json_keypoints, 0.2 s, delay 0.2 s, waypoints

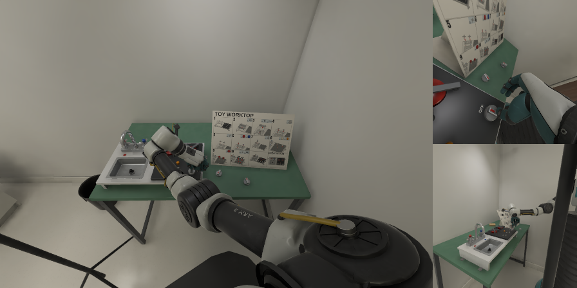R 529 -208 930, 0 0 -100, -54 -84 0, 33, tips 15 23 124, 24 71 125, 6 71 125, -10 40 64, -21 39 59. Base. Head -30 44. Camera 64 -44 1551, 62 -36 -70, -50 -87 0
{"arm": {"points": [529.0, -208.8, 1049.8, 543.4, -186.0, 929.8, 514.3, -230.9, 929.7], "thumb": [14.6, 22.6, 123.9], "index": [23.6, 70.8, 124.9], "middle": [5.9, 71.2, 125.4], "ring": [-9.9, 40.2, 64.0], "little": [-21.2, 39.0, 58.8]}, "base": [0.0, 0.0, 0.000], "head": [-0.525, 0.767]}

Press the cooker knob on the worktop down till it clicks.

{"arm": {"points": [527.9, -209.1, 1027.1, 542.8, -185.5, 907.4, 513.9, -230.2, 906.8], "thumb": [14.6, 22.7, 123.9], "index": [23.6, 70.9, 124.9], "middle": [5.9, 71.1, 125.4], "ring": [-9.9, 40.2, 65.4], "little": [-21.2, 39.0, 59.5]}, "head": [-0.523, 0.767]}
